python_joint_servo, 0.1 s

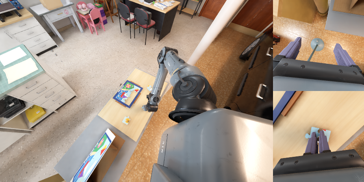R joints 43 68 -123 119 -5 -64 -24, 176 -374 41, 22 -29 -93, -79 -61 0, 10. L joints -27 -7 25 138 38 -97 102, 245 423 212, 23 12 -96, -25 -95 -18, 94. Torso joints 647. Base. Head -73 61. Camera 179 -62 902, 14 -46 -88, -96 -29 0
right.servo_j([0.751, 1.195, -2.146, 2.076, -0.083, -1.114, -0.419])
right.gripper.move(0.010)
left.servo_j([-0.466, -0.128, 0.442, 2.412, 0.664, -1.695, 1.777])
left.gripper.move(0.094)
torso.move(0.647)
base.move(0.000, 0.000, 0.000)
head.move(-1.275, 1.072)

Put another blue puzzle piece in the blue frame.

right.servo_j([0.760, 1.252, -2.093, 2.134, -0.182, -1.124, -0.370])
right.gripper.move(0.000)
left.servo_j([-0.466, -0.128, 0.441, 2.412, 0.663, -1.695, 1.778])
